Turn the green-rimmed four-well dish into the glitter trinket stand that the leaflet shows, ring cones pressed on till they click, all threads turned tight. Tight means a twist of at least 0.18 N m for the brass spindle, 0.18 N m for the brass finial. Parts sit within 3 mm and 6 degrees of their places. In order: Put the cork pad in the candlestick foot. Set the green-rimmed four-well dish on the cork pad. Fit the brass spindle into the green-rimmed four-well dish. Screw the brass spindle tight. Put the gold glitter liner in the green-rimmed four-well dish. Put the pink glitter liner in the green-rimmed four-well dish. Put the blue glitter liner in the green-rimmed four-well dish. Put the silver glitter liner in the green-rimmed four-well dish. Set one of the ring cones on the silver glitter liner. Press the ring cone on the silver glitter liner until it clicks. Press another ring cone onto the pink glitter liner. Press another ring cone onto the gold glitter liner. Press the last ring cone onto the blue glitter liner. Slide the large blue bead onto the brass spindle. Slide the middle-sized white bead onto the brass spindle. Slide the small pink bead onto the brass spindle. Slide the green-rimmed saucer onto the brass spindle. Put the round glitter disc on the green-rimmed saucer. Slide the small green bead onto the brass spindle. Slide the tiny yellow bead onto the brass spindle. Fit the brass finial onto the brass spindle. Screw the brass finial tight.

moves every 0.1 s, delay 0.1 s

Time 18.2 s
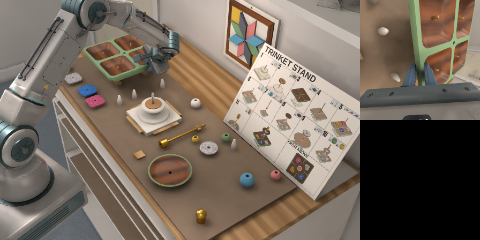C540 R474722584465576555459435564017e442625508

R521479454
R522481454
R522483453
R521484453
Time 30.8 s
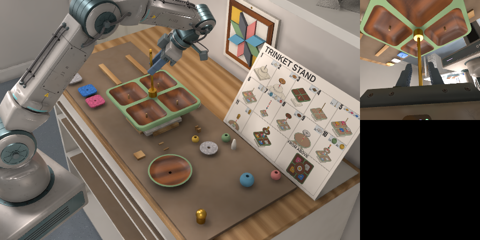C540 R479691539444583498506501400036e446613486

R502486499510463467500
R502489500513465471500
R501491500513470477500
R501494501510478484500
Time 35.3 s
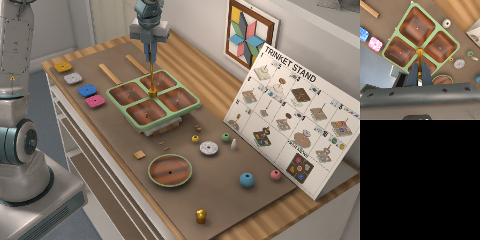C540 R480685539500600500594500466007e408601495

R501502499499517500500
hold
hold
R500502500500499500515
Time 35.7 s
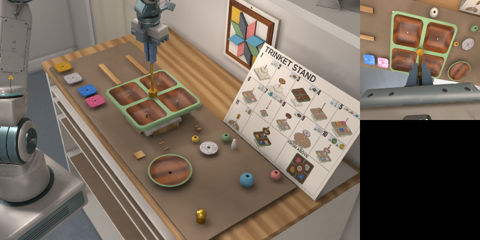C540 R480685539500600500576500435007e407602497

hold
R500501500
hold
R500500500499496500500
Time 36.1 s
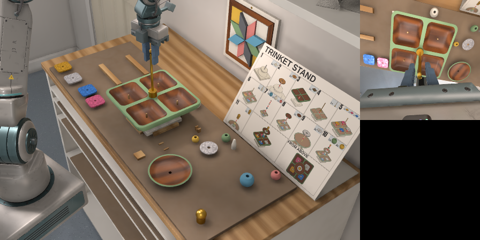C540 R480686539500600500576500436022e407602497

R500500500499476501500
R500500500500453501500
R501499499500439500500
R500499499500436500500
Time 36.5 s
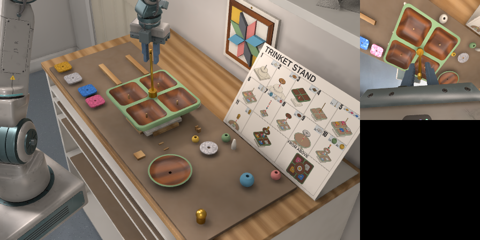C540 R480686539499600499596501472022e408602496

R500499500500436500500
R500500501500437500500
R501500500500437500500
R500500500500436501500
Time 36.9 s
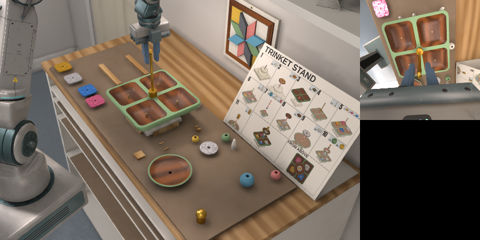C540 R480686539500600499583500556022e412600491

R500500500500436501500
R500500500500436500500
R499500499500436500500
R500500500500436500500
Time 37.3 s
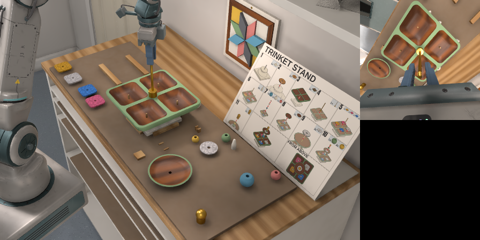C540 R480686539500600499499501600022e416599486

R501500500500436501500
R500499500500436501500
R500499500500436500500
R500500500500437500500
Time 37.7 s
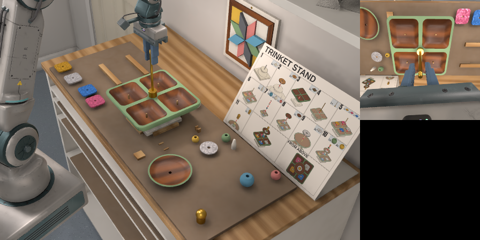C540 R480685539500600499422500563022e418599483

R500500500500437500500
R500500500500436501500
R500500500500436501500e503500496
R500500500500436500500
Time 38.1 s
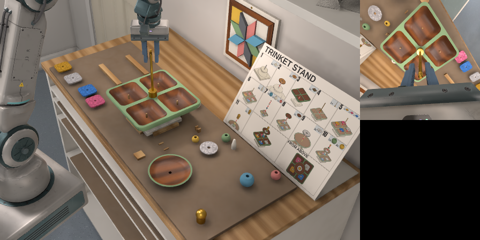C540 R480685539499600499400499491022e420598481

R500500500500436500500
R500500499500436500500
R500500499500436500500
R500500501500436500500
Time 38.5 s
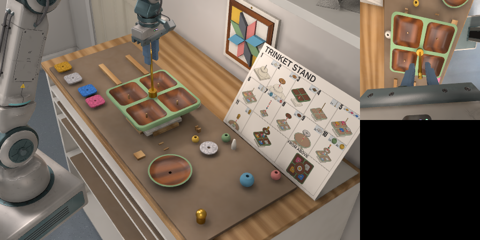C540 R480686538500600499443499418022e422598480

R500500500500436500500
R500500500500437501500
R500500500500437501500
R500500500500440501500
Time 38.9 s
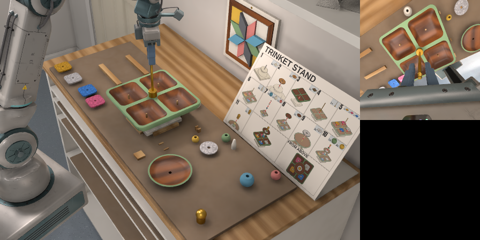C540 R480686539500600499526499404022e425599477

R500500500501460500500
R500500500501483500500
hold
hold
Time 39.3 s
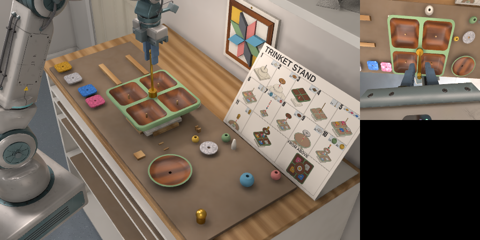C540 R480686539500600499567500426022e426599476

hold
R500499500500500500478
hold
hold
hold
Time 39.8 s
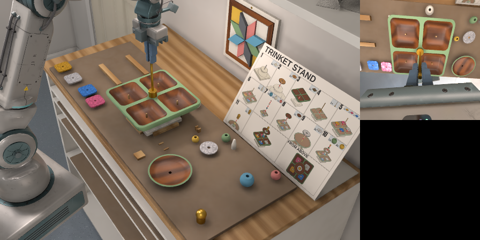C540 R480686539500600499567500426007e426599476

R500500499500514500500
R500500500500537500500
R500500500500555500500
R500500500500562500500
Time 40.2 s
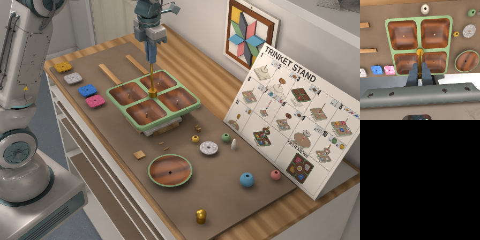C540 R480686539500600499550500413007e426599476

R500500500500564500500
R500500500500564500500
R500500500500564500500
R500500500500564500500
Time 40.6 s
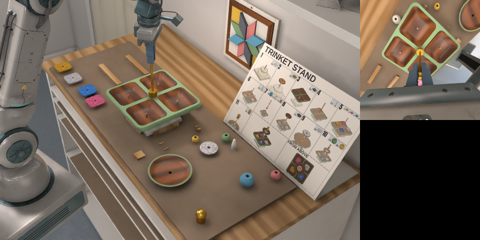C540 R480686539500600500466499406007e423598478

R500500500500564500500
R500500500500564500500
R500500500500564500500e491500508
R500500500500564500500
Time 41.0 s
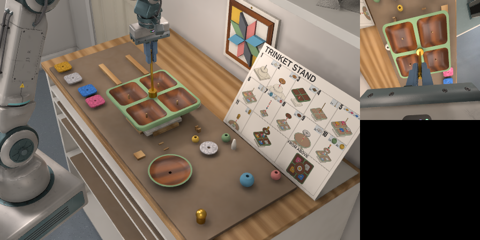C540 R480686538500600500406500466007e421598480

R500500500500564500500
R500500500500564500500
R500500500499564500500
R500500500499564500500
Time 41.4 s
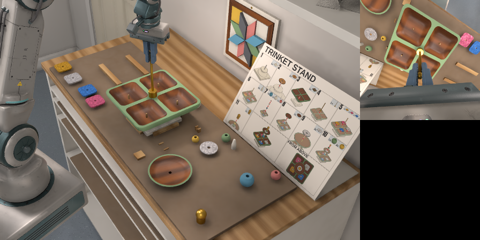C540 R480686538500600500414500550007e418598483

R500500500500564500500
R500500500500564500500
R500500500500564500500
R500500500499564500500
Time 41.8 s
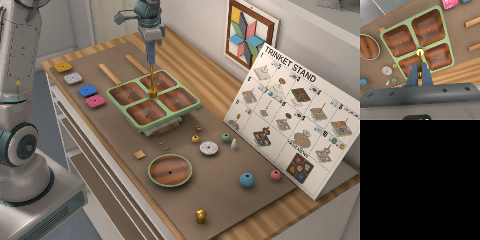C540 R480686539500600499484501599007e416599486

R500501500499564500500
R501501500499564500500
R501501500499564500500
R501501500499564500500e490504512
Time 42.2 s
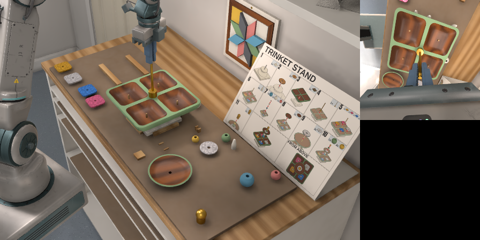C540 R480686539500600499566501575007e413600489

R501501500499564500500
R500501500499563500500
R501501500499563500500
R501501499499564500500
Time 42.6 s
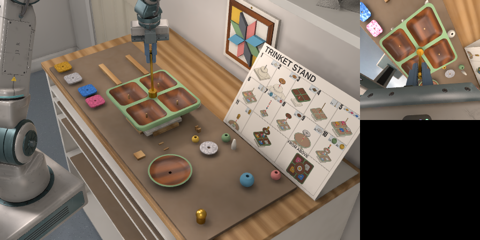C540 R480686539500600500600500498007e410601493

R500501499499551500500
R500501500499528500500
hold
hold
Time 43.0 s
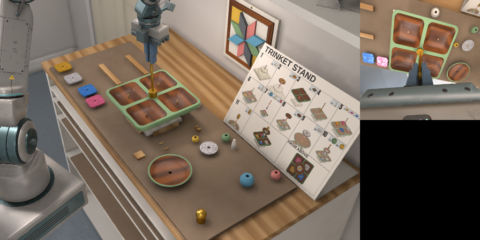C540 R480686539500600500577500436007e407602497

hold
R500501500500500500514
hold
hold
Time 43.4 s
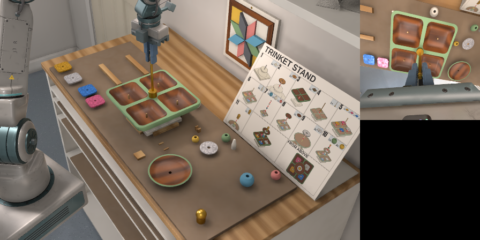C540 R480686539500600500576500435021e407603497

hold
R500499499500486500500
R500499499500463500500
R500499499500445500500
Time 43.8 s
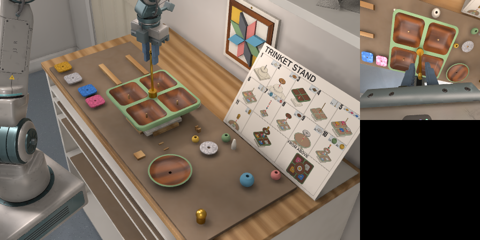C540 R480686539500600499583500445021e407602497

R501500500500438500500
R501500500500436500500
R500500500500436500500
R500499500500436500500
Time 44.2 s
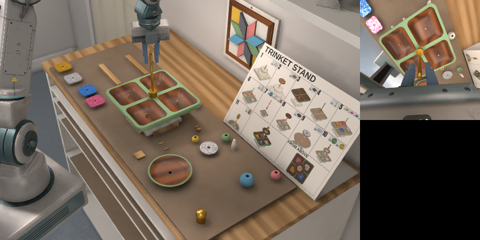C540 R480686539500600499593500536021e412600491

R500500500500436500500
R500500500500436500500
R500500500500436501500
R500499500500436501500
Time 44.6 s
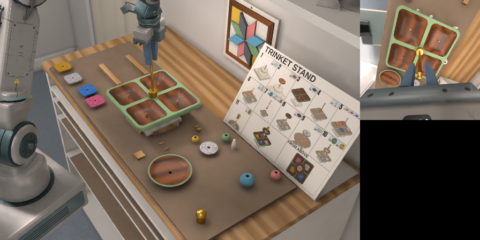C540 R480686539500600499542500591021e414599488

R500500500500436500500
R500500500500437500500
R500500499500437500500
R500500500500436500500
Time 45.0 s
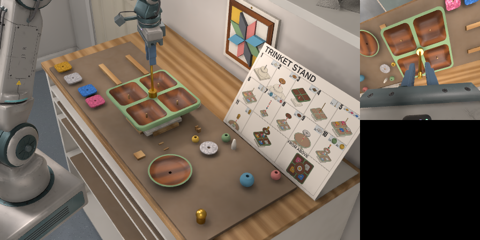C540 R480686539500600499457501590021e417599485

R500500500500436500500
R500499500500436500500
R500499500500436500500e504500497
R500500500500436500500
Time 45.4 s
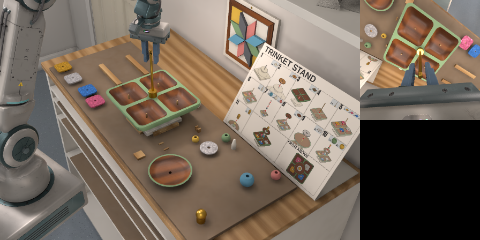C540 R480686539500600500403500524021e419598482

R499500500499436500500
R500500500499436500500
R500500500500436500500
R500500500500437500500
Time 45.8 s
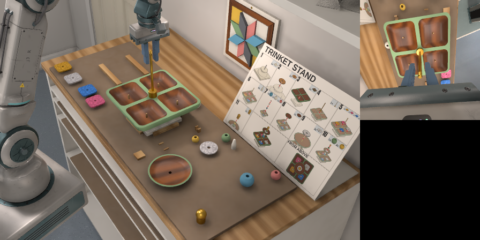C540 R480686539500600499419499441021e421598480

R500500500500437500500
R500500500500436501500
R500500500500436501500
R500500499500436500500
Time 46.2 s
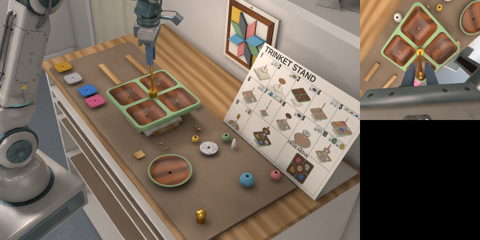C540 R480686539500600499494499400021e424598478

R500500500500436500500
R500500500500449500500
R501500500500473500500
hold
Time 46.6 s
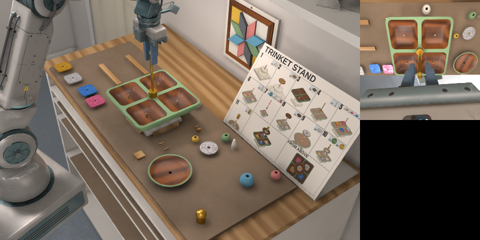C540 R480686539500600499565499424021e426599476

hold
R500500500500500500500
R500500500
R500500500500500500478
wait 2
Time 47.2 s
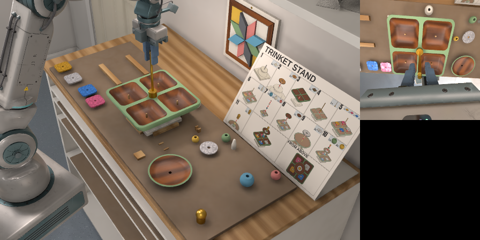C540 R480686539500600499567499425010e426599476

R500500500
R500500500500504500500
R500500500500524500500
R500500500500547500500
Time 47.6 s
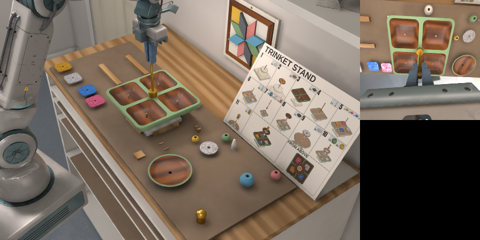C540 R480686539500600499564499423007e426599476

R500500500500561500500
R500500500500564500500
R500500500500564500500
R500500500500564500500
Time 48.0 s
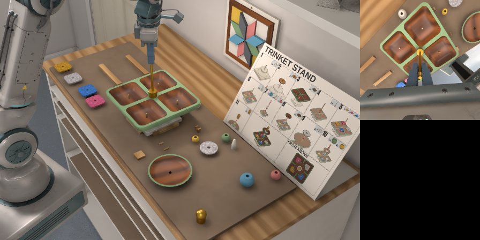C540 R480686539500600499487499401007e424598477

R500500500500564500500
R500500500500564500500
R500500500500564500500
R500500500500564500500e492500508
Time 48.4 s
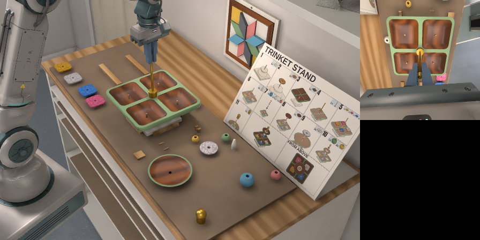C540 R480686539500600500416500446007e422598479

R500500500500563500500
R500500500500563500500
R500500500500564500500
R500500500500564500500
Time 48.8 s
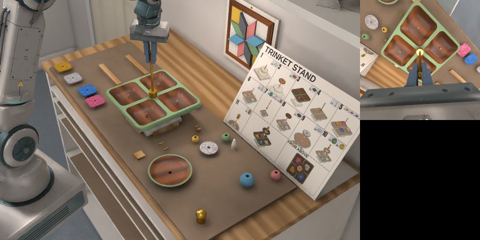C540 R480686539500600500405500530007e419598482

R500500500500564500500
R500500500500564500500
R500500500500564500500
R500500500500564500500
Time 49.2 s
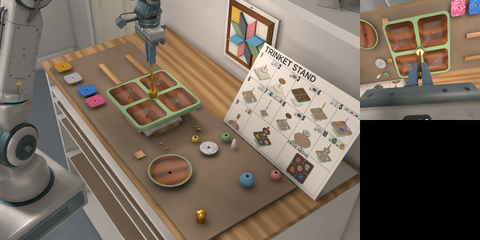C540 R480686539500600500462500593007e417599484

R500500500500564500500
R500500500500564500500
R500501500500564500500e491503511
R500501500500564500500
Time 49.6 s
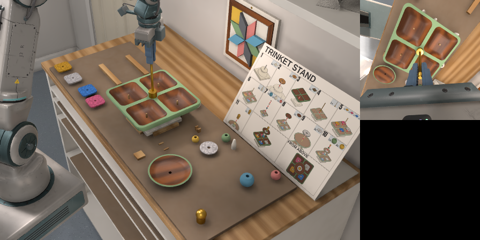C540 R480686539500600500547500588007e415599487

R500501500500564500500
R500501500500564500500
R500501500500564500500
R500501500500564500500
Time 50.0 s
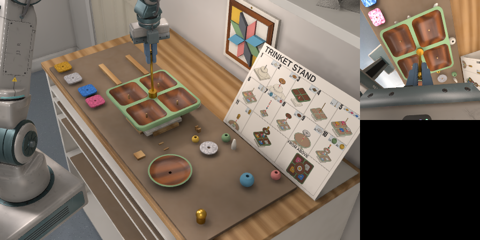C540 R480686539500600500598500520007e411600491

R500501500500564500500
R500501500500559500500
R500501500499539500500
R500501500499517500500
